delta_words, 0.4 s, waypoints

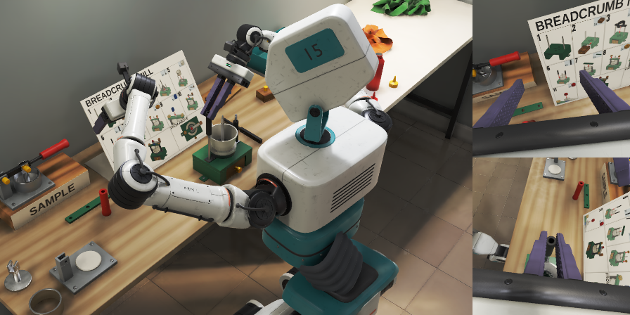R -62 990 1396, -46 72 -52, -76 0 66, 16. L -326 978 1331, -42 76 49, 76 0 65, 102. Base. Camera 1231, 1 64 77, 100 -2 0

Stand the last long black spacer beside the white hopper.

R left 1 down 37 tipaway 0 close 9 L right 0 B500500500
